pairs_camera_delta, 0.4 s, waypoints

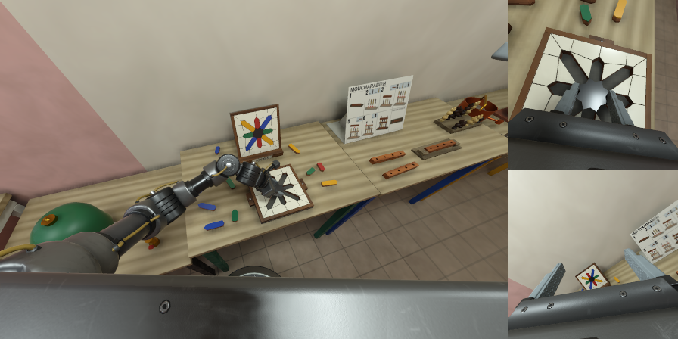R 419 -162 268, -24 -67 70, 90 11 42, 110. L 103 82 745, 59 31 74, 31 77 -57, 52. Base. Head 1 53. Camera 1487, 0 -60 -80

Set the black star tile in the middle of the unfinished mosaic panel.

R: position x=+0 y=+0 z=+0 | L: position x=-1 y=+2 z=+4 rotation rx=+0.0 ry=+0.0 rz=-0.1 grip=+12 | base forward=+0 left=+0 turn_left=+0.0
